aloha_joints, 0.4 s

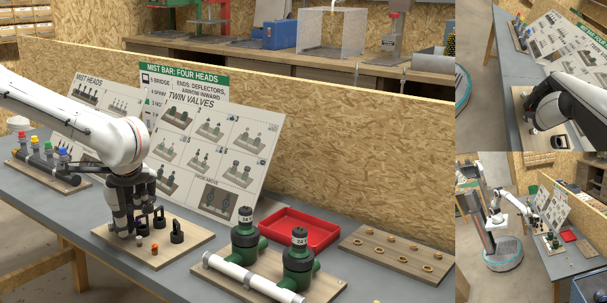R joints 49 32 80 5 100 -149, 518 -332 40, 1 2 -100, 50 86 2, 5, tips 22 51 176, 34 77 178, 9 79 178, -14 58 86, -30 57 78. Torso joints 352. Base. Camera 95 -1225 581, 59 73 -35, 77 -63 0
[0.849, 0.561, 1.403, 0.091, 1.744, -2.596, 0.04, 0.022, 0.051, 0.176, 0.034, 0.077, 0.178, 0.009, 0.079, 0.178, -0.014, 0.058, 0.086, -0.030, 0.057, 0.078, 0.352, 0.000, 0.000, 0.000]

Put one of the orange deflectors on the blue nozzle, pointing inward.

[0.846, 0.523, 1.359, 0.047, 1.832, -2.586, 0.00, 0.022, 0.055, 0.176, 0.034, 0.077, 0.177, 0.009, 0.077, 0.177, -0.015, 0.058, 0.086, -0.030, 0.057, 0.077, 0.352, 0.000, 0.000, 0.000]
